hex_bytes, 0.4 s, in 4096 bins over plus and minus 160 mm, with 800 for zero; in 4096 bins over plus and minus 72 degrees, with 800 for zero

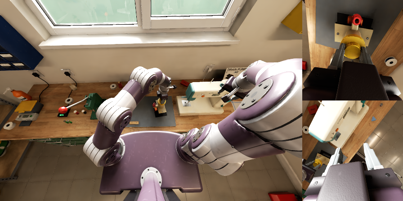R 401 442 304, 23 93 27, 75 1 -66, 56. L 88 705 429, 0 100 -1, -16 1 99, 39. Base. Camera 889, 0 86 52, 100 0 0

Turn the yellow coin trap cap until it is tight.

8008008008008008006887FB8027FE7FE802935B0B800800800
